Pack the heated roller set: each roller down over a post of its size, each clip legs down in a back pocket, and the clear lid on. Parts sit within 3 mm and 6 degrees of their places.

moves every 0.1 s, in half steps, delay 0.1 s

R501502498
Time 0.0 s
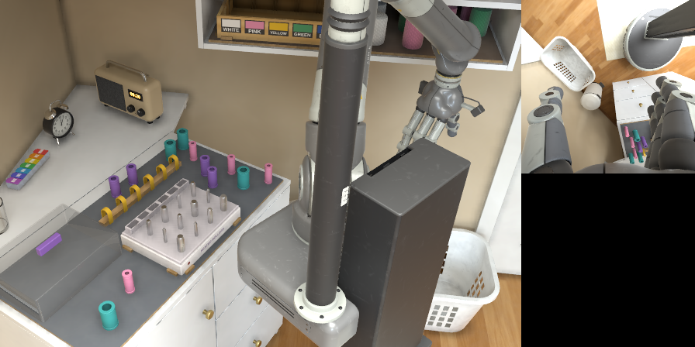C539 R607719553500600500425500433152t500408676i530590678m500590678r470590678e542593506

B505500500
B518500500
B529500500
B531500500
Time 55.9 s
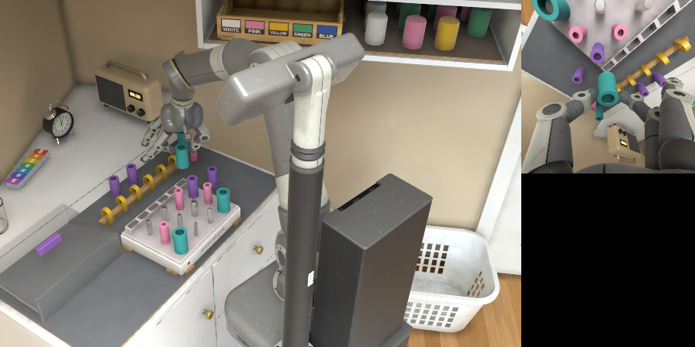C539 R445748585489597520402494479032t500470675i530603674m500526678r470598675e509641500

R538508386497488498500
R534520398497492498500
R523532425
R516536455497498500500
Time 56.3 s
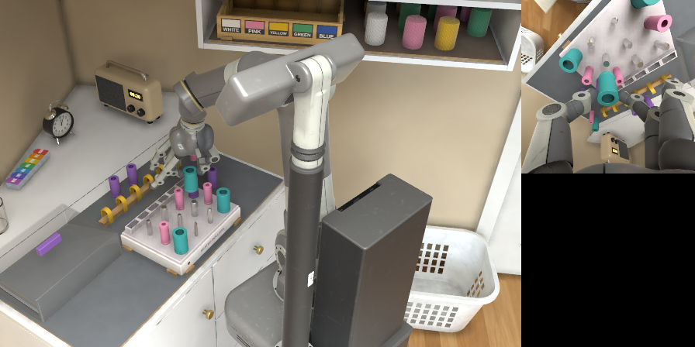C539 R453751561488597520404494471032t500470675i530603674m500526678r470594676e519636478

R507526480
hold
R502502497
hold
hold
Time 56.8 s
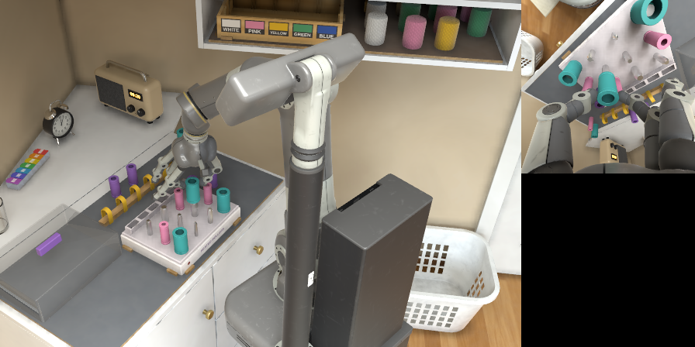C539 R454755558488598518405494471032t500470675i530603674m500526678r470594676e519636478

hold
R504508498
R503518500
R503532500
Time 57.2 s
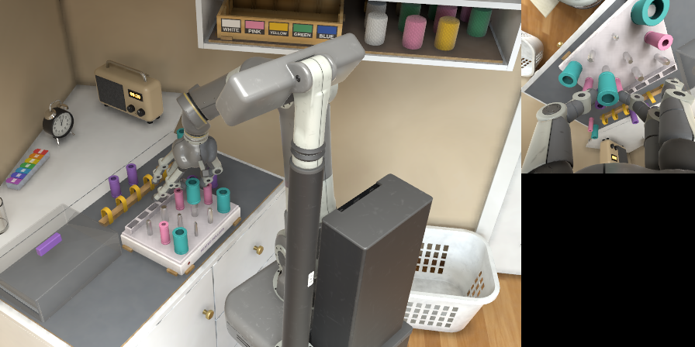C539 R454757558488598518404494471032t500470675i530603674m500526678r470594676e518636479

R501544498
R501546498
R502544497t500508498i500504497m500489497
R502534497t500503499i500502499m500496499
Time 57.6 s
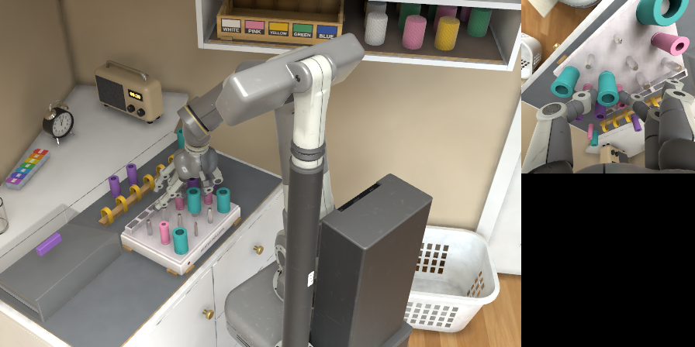C539 R454766558488598518404494471032t500470675i530602674m500526678r470594676e515637485

R501520498t500499500i500501500m500501500
R501508498t500498500m500502500
R502504497t500496500m500503500
Rt500496500i500499500m500503500
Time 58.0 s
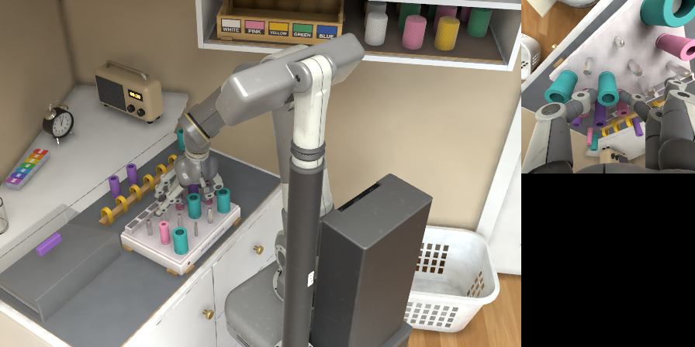C539 R454769558488598518404494471037t500468676i530603674m500529678r470594676e514637487

R501496498i500504498m500503500r500506498
R501480498i500513491m500503500r500518491
R503460502i500515490r500520489
R509444524497504500500i500512491r500518488
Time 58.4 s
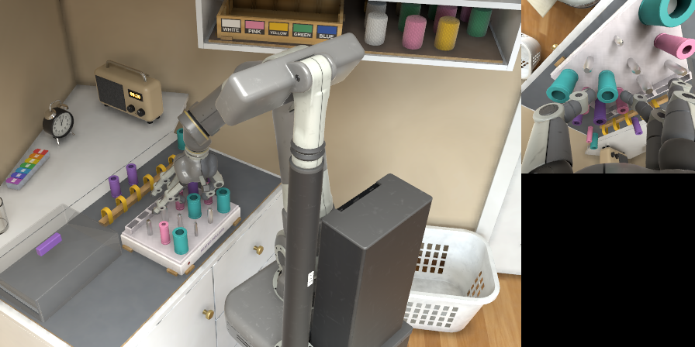C539 R454765559488598518405494471043t500465676i530613667m500532678r470609669e516637484

R513440552494510498500i500512490m500499500r500516488
R519468589490518497500t500503500i500507494m500494499r500509493
R524502612485526496500t500502500i500507493m500498500r500506495
R526530622482528497500t500504500i500504496m500495499r500500499e462546641
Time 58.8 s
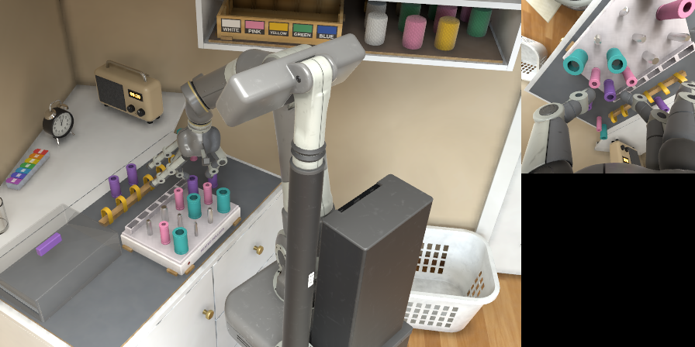C539 R457757576492599512401494484039t500467676i530622660m500529678r470623658e513639494

R526544619484528498500t500500501i500504497m500502500r500501499
R525552606486526499500t500499500i500503497r500501499
R521556588489520502500t500499500i500504496
R515554561494512501500i500502498
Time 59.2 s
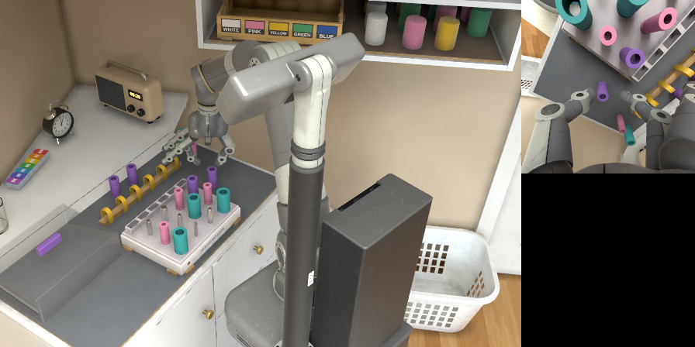C539 R462768600494600501400494504040t500467676i530623658m500531678r470624657e509651520

R511544536500506500500
R505526514
hold
hold
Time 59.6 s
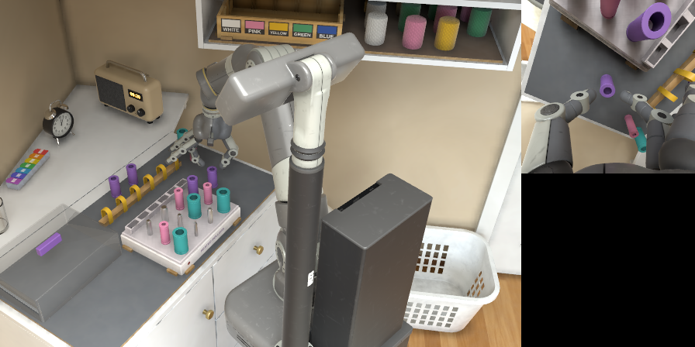C539 R464774605494600500400494506040t500467676i530625657m500531678r470624657e507655526

hold
hold
hold
R501508498
R500518500t500504500m500497500
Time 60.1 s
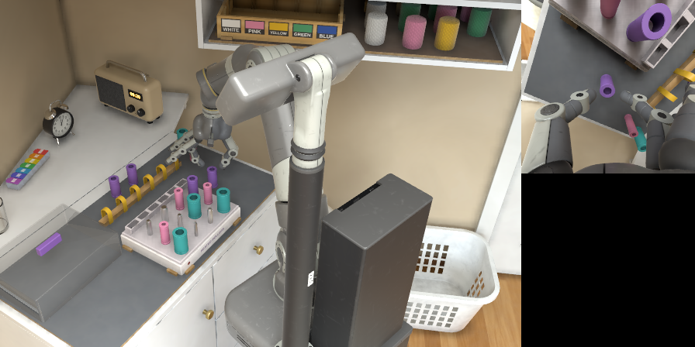C539 R464774605494600501400494506040t500467676i530625657m500531678r470624657e507655526

R500526500t500505500m500490500
R500528500t500505500
R501524498t500505500m500496500
R501516498t500505500m500497500
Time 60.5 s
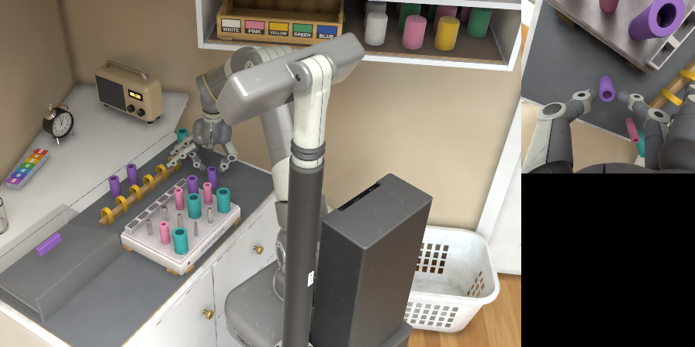C539 R463779605494600501400494506028t500471676i530625657m500523678r470624657e507657528

R502508497t500502499i500499501m500497499
R502500497t500505498i500495505m500490497r500495504
R502484497t500508497i500493506m500484494r500493506
R502464497t500509497i500493506m500484494r500492506
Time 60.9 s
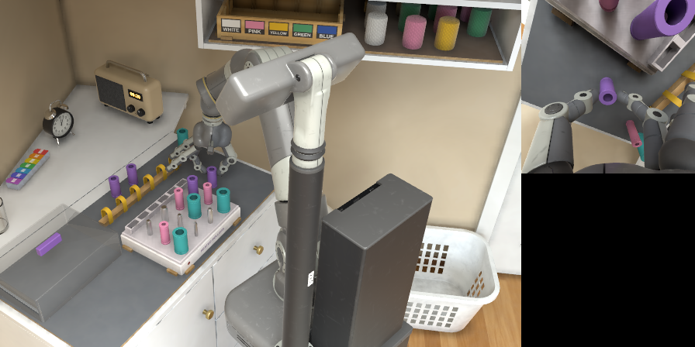C539 R463780605494600501400494506025t500473675i530622659m500522677r470622659e507656528

R503436490500498500500t500510497i500492506r500492506
R503414480500496500500i500492506m500485495r500492506
R503400455499494502500i500492506r500492505
R503400430499490502500i500492505r500492505
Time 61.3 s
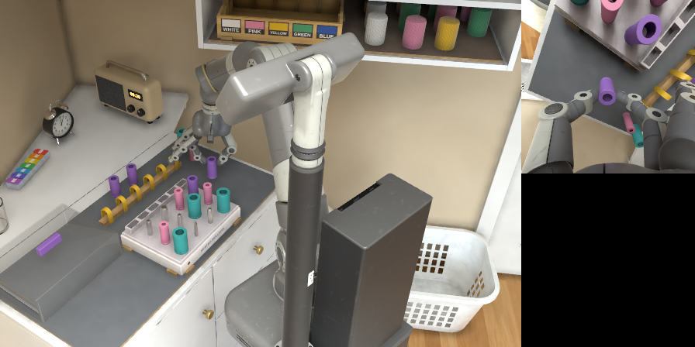C539 R463765602494600501400494504024t500473675i530613667m500521677r470612667e510649517

R503418405498488499500i500492505r500492505
R505440386498490499500r500492505
R505466376498490499500i500494503r500492505
R506486372498488499500r500492504
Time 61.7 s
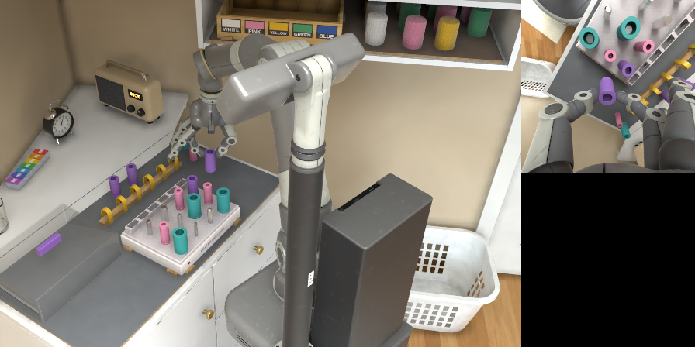C539 R464748581493600501400493496024t500473675i530604672m500521677r470602673e516639495

R505508376498490499500i500496502
R504524388497492500500i500495502
R504534418
R503534450
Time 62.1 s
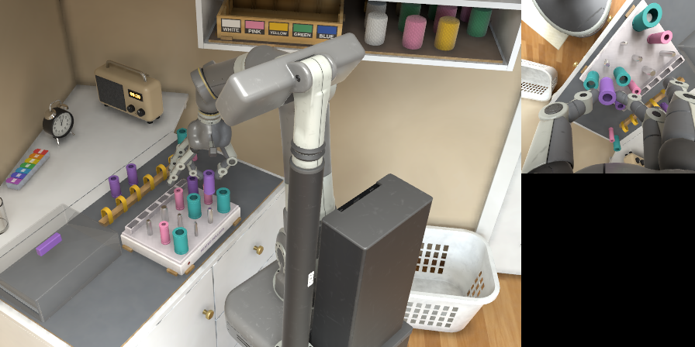C539 R465751556493600500401493489024t500473675i530598675m500521677r470596676e520636479

R501524476i500497501r500499501
hold
R502500497
hold
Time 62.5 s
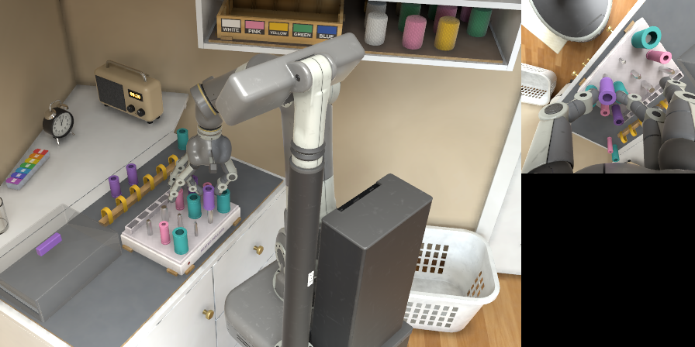C539 R465755551493600499401493489024t500473675i530594676m500521677r470595677e520635478

R503502500
R503508500500500497500
R501516498501500496500
R500532497
R501544498
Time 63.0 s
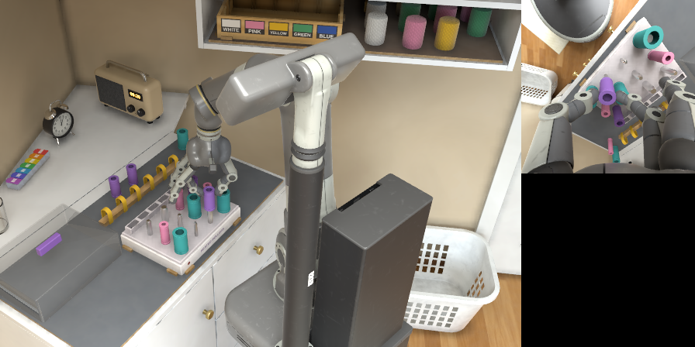C539 R465756551495600499401495489024t500473675i530594676m500521677r470595677e519636480

R503548500
R502546497t500507498m500489497r500500499
R502534497t500503499m500496499r500500499
R501520498t500499500m500501500r500501500
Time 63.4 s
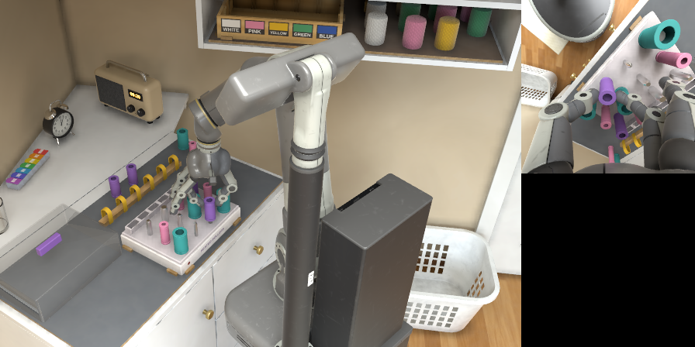C539 R465766551496600499401496489024t500473675i530594676m500521677r470595677e517637486

R501510498t500498500m500502500r500501500
Rt500496500m500503500
Rt500496500
R502496497
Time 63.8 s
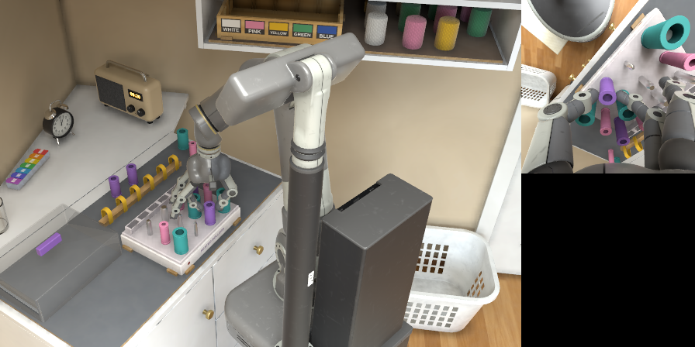C539 R465769551496600500401495489030t500470676i530594676m500525678r470595676e516637488

R502478497t500499500i500514493m500503500r500514492
R496460502t500498500i500517491m500505500r500518489
R467456520i500520488m500505500r500519488
R433466540i500517488r500517488
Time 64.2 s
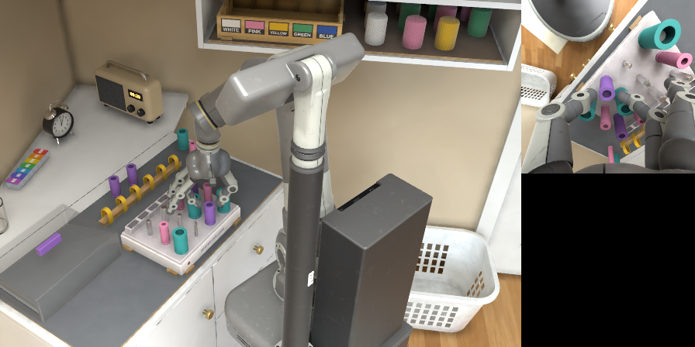C539 R463763552495600500401495489037t500468676i530608670m500528678r470609669e517637486

R405484554i500513490r500511492
R393498560i500508493r500507494
R389506562i500504496r500504497
R388512564500500503500i500502498
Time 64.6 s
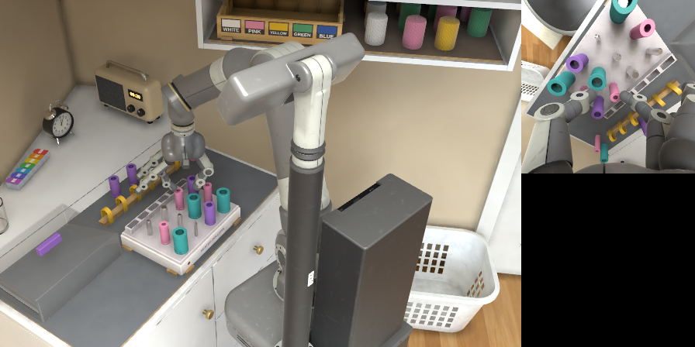C539 R442759565496600499401496489040t500467676i530623658m500531678r470622659e505643503

R388518564
R389522565i500501500
R391526563i500501500
R392530562502500504500
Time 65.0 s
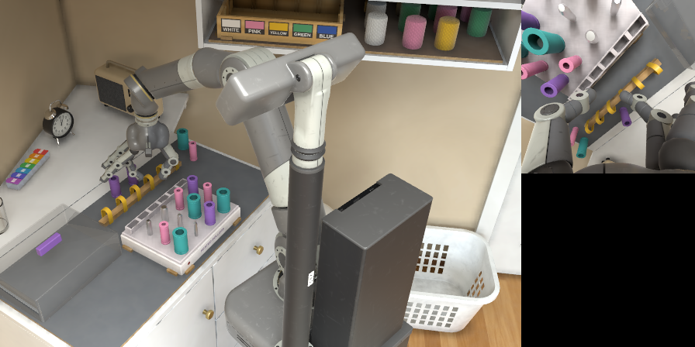C539 R417763579496600498401496489040t500467676i530625656m500531678r470625657e489657520

R397532558
R409536552
R434538538
R458536523
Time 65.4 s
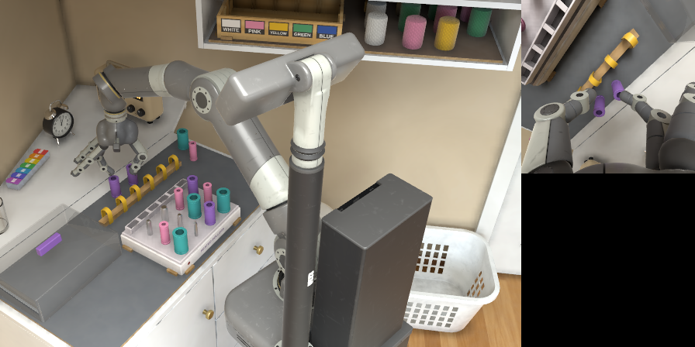C539 R395770592495600498401495490040t500467676i530625657m500531678r470625657e473677530

R483520510
hold
R504500498
R504500498
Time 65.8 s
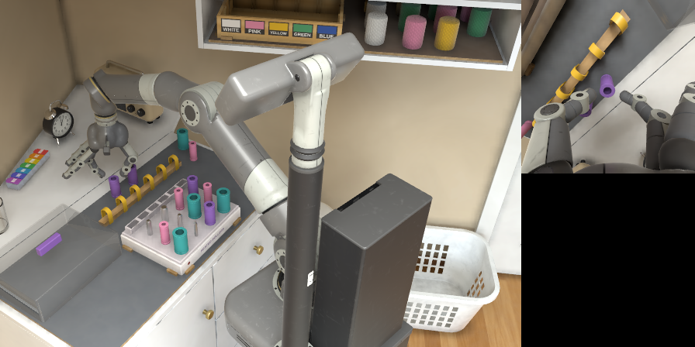C539 R391774594495600499401494489040t500467676i530625657m500531678r470625657e471680531

hold
R502508497
R501516498t500504500m500496500
R500526497t500507500m500494500
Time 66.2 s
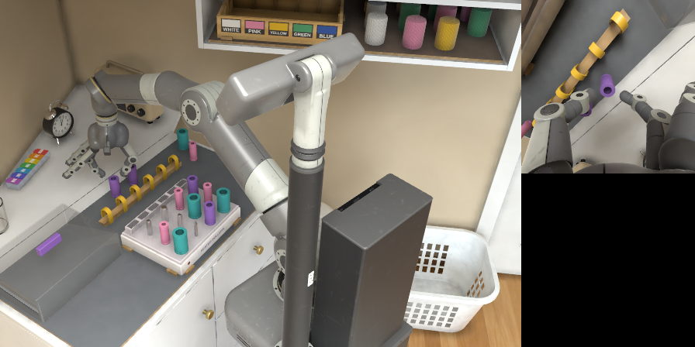C539 R391775594494600499401494490040t500467676i530625657m500531678r470625657e471681531

R502530497t500503499i500499501m500495499r500499501
R504524495t500502500i500499500m500498500r500500499
R502516497t500504500m500496500
R502508497i500501499
